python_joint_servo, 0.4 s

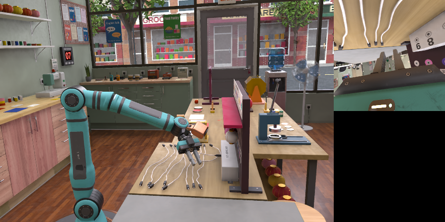R joints -15 -5 119 119 -60 -81, 660 -18 76, 47 -66 -59, 82 57 0, 22. Camera 837 -1277 611, -23 95 -22, 97 23 -4
arm.servo_j([-0.256, -0.095, 2.076, 2.080, -1.052, -1.408])
arm.gripper.move(0.022)

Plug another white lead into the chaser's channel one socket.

arm.servo_j([-0.168, -0.009, 2.030, 2.103, -1.235, -1.235])
